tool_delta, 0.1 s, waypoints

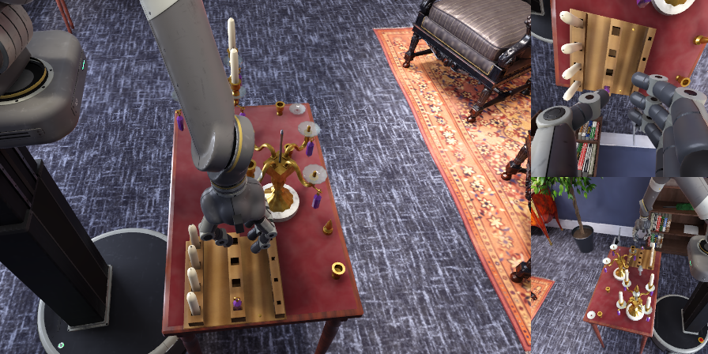R -38 700 414, 6 100 2, 97 -7 24, 29, tips 0 -27 176, 30 25 178, 0 26 178, -30 25 178. Base. Camera 917, 2 78 63, 100 -2 0

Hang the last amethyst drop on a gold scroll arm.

R443472567501500505499t500500500i500501499m500499500r500500499 B500500500
